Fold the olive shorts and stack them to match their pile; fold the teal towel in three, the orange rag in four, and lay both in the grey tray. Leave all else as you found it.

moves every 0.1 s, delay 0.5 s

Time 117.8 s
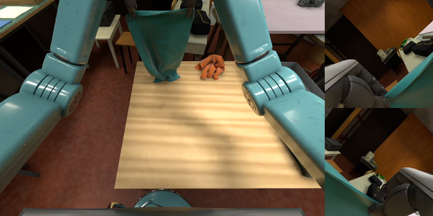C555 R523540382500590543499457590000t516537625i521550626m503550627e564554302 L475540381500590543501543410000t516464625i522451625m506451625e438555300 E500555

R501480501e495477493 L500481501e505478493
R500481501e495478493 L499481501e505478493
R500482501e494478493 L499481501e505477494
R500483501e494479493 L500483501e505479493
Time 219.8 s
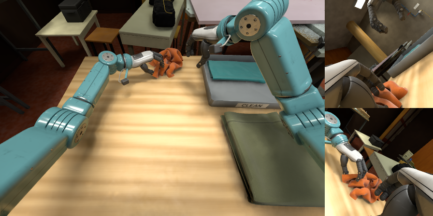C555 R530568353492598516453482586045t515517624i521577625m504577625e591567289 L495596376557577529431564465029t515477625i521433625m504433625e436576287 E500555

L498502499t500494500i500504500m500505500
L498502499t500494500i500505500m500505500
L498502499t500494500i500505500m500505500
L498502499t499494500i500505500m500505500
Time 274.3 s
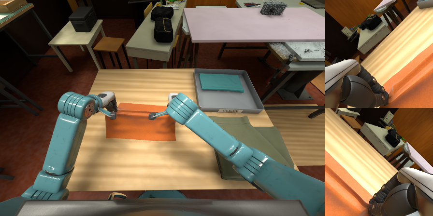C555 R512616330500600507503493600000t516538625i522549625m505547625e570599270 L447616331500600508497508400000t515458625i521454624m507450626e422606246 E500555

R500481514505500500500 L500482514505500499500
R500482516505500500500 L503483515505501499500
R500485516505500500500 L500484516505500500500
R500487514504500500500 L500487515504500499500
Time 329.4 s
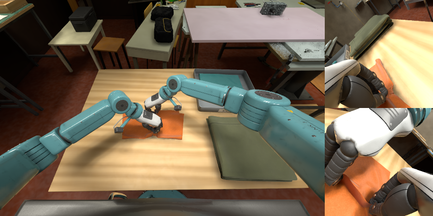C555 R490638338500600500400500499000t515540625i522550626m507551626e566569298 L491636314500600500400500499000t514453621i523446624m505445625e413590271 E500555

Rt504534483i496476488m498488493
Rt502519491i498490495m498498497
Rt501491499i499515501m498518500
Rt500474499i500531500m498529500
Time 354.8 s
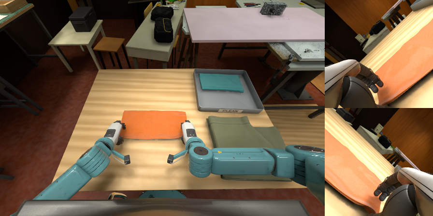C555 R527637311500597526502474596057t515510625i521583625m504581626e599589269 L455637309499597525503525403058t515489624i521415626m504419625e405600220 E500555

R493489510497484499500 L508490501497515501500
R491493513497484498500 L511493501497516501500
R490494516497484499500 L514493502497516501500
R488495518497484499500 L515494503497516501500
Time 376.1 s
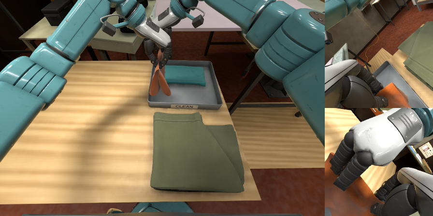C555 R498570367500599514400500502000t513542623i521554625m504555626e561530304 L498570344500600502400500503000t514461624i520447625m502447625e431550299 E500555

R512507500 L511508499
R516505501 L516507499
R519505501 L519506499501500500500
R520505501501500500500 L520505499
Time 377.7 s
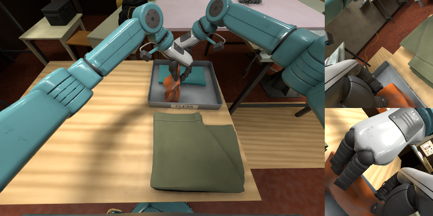C555 R519584367500599516400499503000t513542623i521554625m504555626e581538302 L518584344499600505400499503000t514461624i520447625m502447625e445556299 E500555

R513511500 L513511498e505496500
R512510500 L512511498e506497500
R510509500 L511509498501500499500e505498500
R508507500 L508507498e504498501
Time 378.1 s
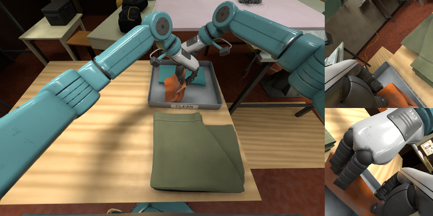C555 R525589367500599516400499503000t513542623i521554625m504555626e585540301 L524589344499600505400499503000t514461624i520447625m502447625e449555299 E500555

R506505500501500500500 L506505498e503498500
Le502499500
L502501499
hold
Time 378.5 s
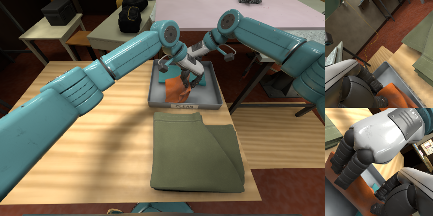C555 R530593367500599517400499503000t513542623i521554625m504555626e588543299 L529593344500600506400499502000t514461624i520447625m502447625e452554299 E500555

hold
R504503500500500501500 L504503498
R508506499 L508507498501500501500e506498500
R512509499500500502500 L513511498e509495500
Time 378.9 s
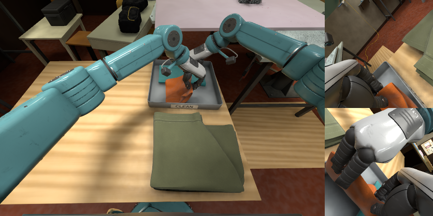C555 R531595367500599517400499503000t513542623i521554625m504555626e589544299 L531595344500600507400500502000t514461624i520447625m502447625e453554299 E500555

R514511500501499503500 L515512498502500501500e511495500
R515513500501499503500 L515514498e513496499
R515513500501500503500 L515514498502500501500e514496498
R515514499501500504500 L515515497502500501500e515496497
R515514499501499505500 L515515497502500501500e515497496
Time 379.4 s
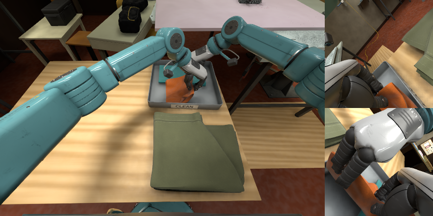C555 R534597367498599517400498502000t513542623i521554625m504555626e591545298 L533597344499600508400499502000t514461624i520447625m502447625e455552299 E500555

R514514500501499505500 L515515498503500501500e516499495
R513514500501499505500 L514516498503500501500e516502494
R512513500501499505500 L512515498503500501500
R511512500501500504500 L510513498503500501500
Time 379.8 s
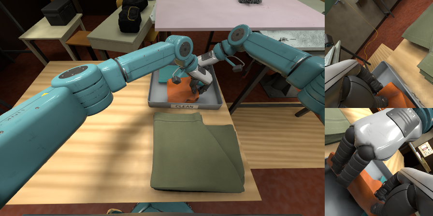C555 R540602366493598518400493502000t513542623i521554625m504555626e594549296 L539603344497599511400497502000t514461624i520447625m502447625e461551298 E500555

R508509500501500503500 L508511498502500501500
R506506500501499502500 L506508498502500501500
R503503500500499502500 L504505498
R501501500500500501500
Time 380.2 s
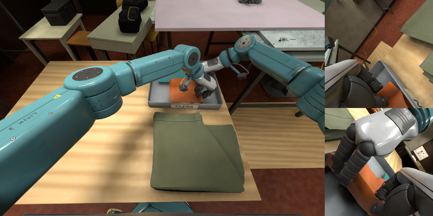C555 R546609366486597519401486500000t513542623i521554625m504555626e596554294 L545609344496599515400495502000t514461624i520447625m502447625e468551296 E500555

L501501499
hold
hold
R500499501t506529485 L501500499i499521490
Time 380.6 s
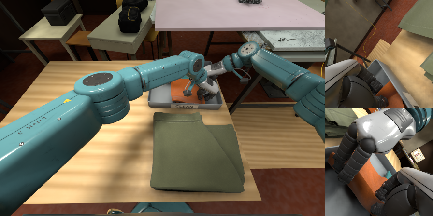C555 R548611366482597519402482499000t513541623i521554625m504555626e596556293 L547612344494598518400494502000t514461624i520447625m502447625e471552294 E500555

Rt504518492i499489495m500496497 L501500499500500499500t504480491i500511495m502503497
R501498501500500499500t502494500i500509500m500511499 L502499499t502504499i501491500m501488500
Rt502476501i500521500m500518499 L502500498500500499500t501521501i500477500m501477500
R501498500t502473501i500521500 L502499499t501525501i500477500m501479500
R500499499500500499500i500517500m500514500 L501499500500500499500i500482500m501486500
R501498499t500492500i500507500 Lt500508500i500494500
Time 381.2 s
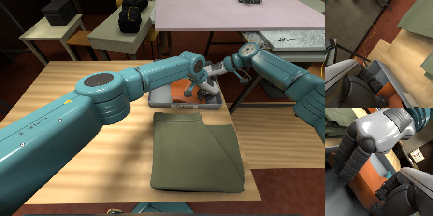C555 R548611366482597519402482499000t513541623i521554625m504555626e596556293 L547613344495598518400494502000t514461624i521447625m503446625e471552294 E500555

L501500500500500499500
R501499500 L501500500501500499500
L501499500501501499500
R501498500500501499500 L501499500500501499500
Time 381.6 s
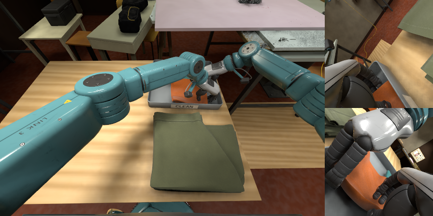C555 R549611366483597519401483499037t515520624i521573625m504571625e596556293 L548612343496598518400495502039t516480624i521426625m504425625e471553294 E500555

L501499500500500499500
R501499500500500499500 L501500500500500499500
R501499501 L500500500500500499500
L501500500500500499500
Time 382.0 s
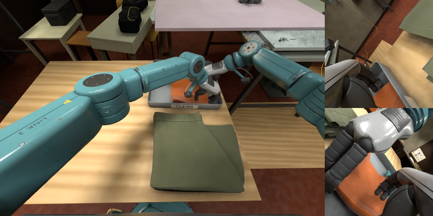C555 R549611366484597519401484499047t515516624i521578625m504578625e596556293 L548612343497598519400497502047t515484624i521422625m504422625e470553294 E500555

hold
hold
hold
R500492499500500499500t500497500i500503500m500503500 L499491500t500503500i500497500m500497500
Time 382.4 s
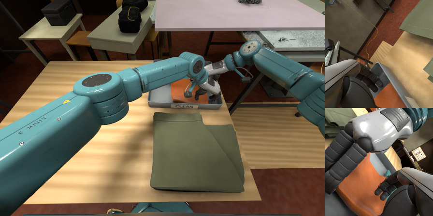C555 R550610366485597519401485500047t515516624i521578625m504578625e597555293 L549612343499598519400498502047t515484624i521423625m504422625e470553295 E500555

R500482499500501498500t500492500i500508500m500508500 L499482500t500508500i500492500m500492500
R500473498500501497500t500487500i500513500m500513500 L497473500t500514500i500487500m500487500
R500469497499501497500t500483500i500516500m500517500 L494469499500499500500t500517500i500484500m500484500
R501467496499503497500t500484500i500514500m500518500e513480497 L490467498500497499500t500516500i500486501m500482500e479481511
R502467493498506498500t500484498i500515499m500516500e515479495 L487467497499494499500t500516498i500485499m500484500e475480511
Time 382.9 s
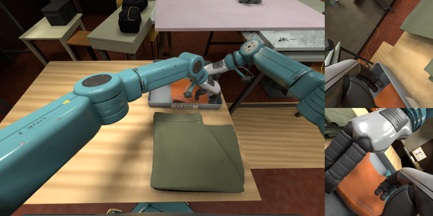C555 R550609366486597519401486500048t515516624i521578625m504578625e597554293 L549611343499598519400499503048t515484624i521422625m504422625e469553295 E500555

R504468490498507498500 L483467496498493499500t500510498e472482509
R505470489498506498500t500494499 L479468495498493499500e469482508
R505472488498506497500 L475471494498494499500e467482506
R506474486498506497500 L474474494498494499500
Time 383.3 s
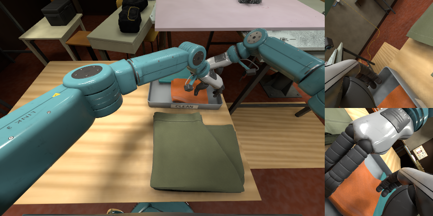C555 R550598366490598519401489502078t515501625i521593625m504594625e602548292 L547600343499598519400499501078t515500625i521407626m504407625e463546298 E500555

R506477485498508499500 L474478494498492498500i500499500
R507482485498509500500 L473482494498491498500
R507484486497511501500 L472484494497489498500
R508484485497513502500 L471485495497488497500
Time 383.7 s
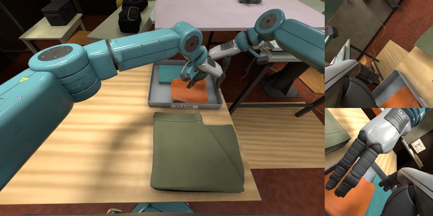C555 R552584361496598517401494512096t515487623i521606624m504606625e609540289 L538585340499599517400501491096t515512623i521395624m504394625e450539302 E500555

R508485483497514503500 L470486494497487497500
R509486483497513503500 L469487494496487497500e467490494
R510487482497513503500 L468488494496486497500
R510489481497514504500 L466490494497486498500
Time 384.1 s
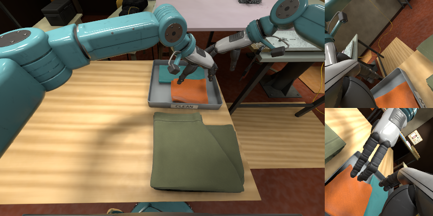C555 R555576355499599515403496523096t515487623i521606624m504606625e615536283 L528578338500599515402503480096t515512623i521395625m504394625e436534302 E500555

R510490481497514504500 L464491494497487498500
R510491480497513503500 L463493494497487497500
R510494481497512502500 L465495495497488497500
R509496483498511502500 L470497495497490498500
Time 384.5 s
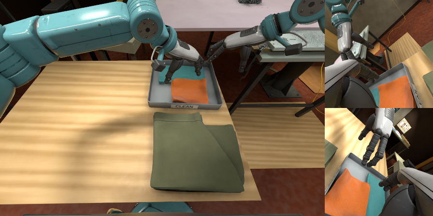C555 R559570348498599511410494542096t515488623i521606624m504606625e623533275 L516572335503599511408507461096t515512623i521396625m504394625e421531299 E500555

R508498487498509502500 L476498496498492499500e479496488
R506499490498506502500 L482500497498494499500
R503500494499503501500 L490500499
hold
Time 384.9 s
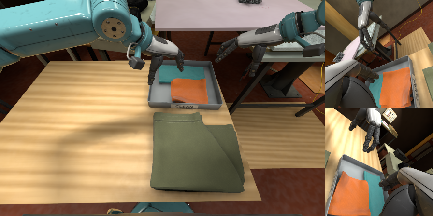C555 R563566340495600508420492560096t515488623i521606624m504606625e629532266 L500568332505600508418509443096t515512623i521396625m504394625e407530293 E500555

hold
hold
hold
hold
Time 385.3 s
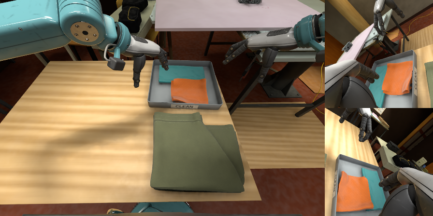C555 R566565334493600506428491569096t515488623i521606624m504606625e632532261 L491567330507600506425509435096t515512623i521396625m504394625e401529289 E500555

hold
hold
hold
hold
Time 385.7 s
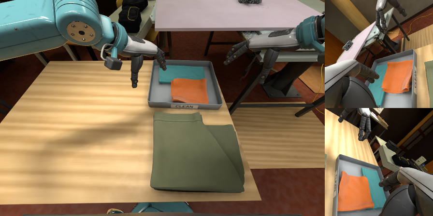C555 R566565334494600506428491569096t515488623i521606624m504606625e632532261 L491567330507600505425509435096t515512623i521396625m504394625e401529289 E500555

hold
hold
hold
hold
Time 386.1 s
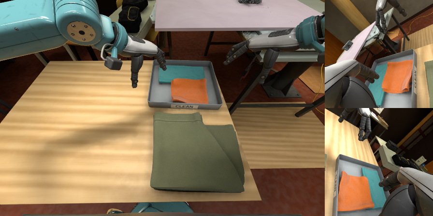C555 R566565334494600506428491569096t515488623i521606624m504606625e632532261 L491567330507600505425509435096t515512623i521396625m504394625e401529289 E500555

hold
hold
hold
hold
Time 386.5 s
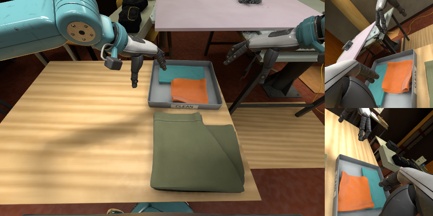C555 R566565334494600506428491569096t515488623i521606624m504606625e632532261 L491567330507600505425509435096t515512623i521396625m504394625e401529289 E500555

done
